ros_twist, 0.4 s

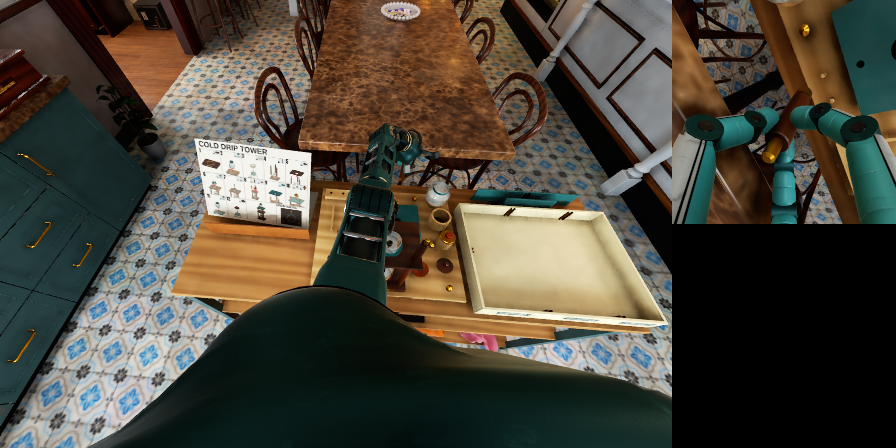R 669 -372 218, 24 -30 -92, -28 89 -36, 14, tips 0 -14 151, 13 8 151, -14 8 151. Base. Head -11 59. Camera 97 -13 848, 51 -10 -85, -19 -98 0

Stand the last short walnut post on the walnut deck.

twist: {linear: {x: 0.000, y: 0.001, z: 0.078}, angular: {x: 0.00, y: 0.00, z: 0.00}}
gripper: {position: 0.020}
thumb: {thumb_x: 0.000, thumb_y: 0.000, thumb_z: 0.000}
index: {index_x: 0.000, index_y: 0.000, index_z: 0.000}
middle: {middle_x: 0.000, middle_y: 0.000, middle_z: 0.000}
cmd_vel: {linear: {x: 0.000, y: 0.000}, angular: {z: 0.000}}
head: {pan: 0.00, tilt: 0.00}
